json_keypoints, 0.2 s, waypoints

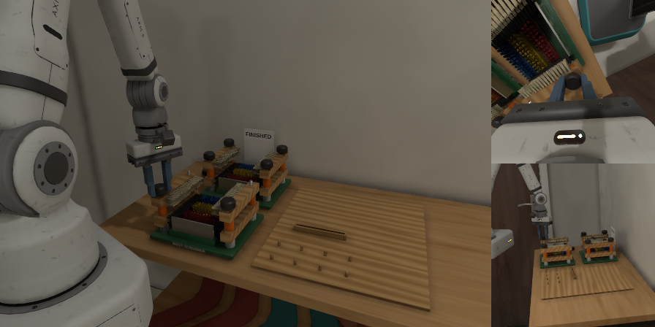R 360 172 127, 0 0 -100, -99 13 0, 30. Camera -41 -498 491, 66 65 -38, 69 -72 -2
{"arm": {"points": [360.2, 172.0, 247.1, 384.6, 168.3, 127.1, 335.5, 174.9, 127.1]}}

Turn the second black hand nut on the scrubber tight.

{"arm": {"points": [359.3, 172.3, 246.9, 368.0, 167.0, 126.9, 351.3, 178.7, 127.0]}}
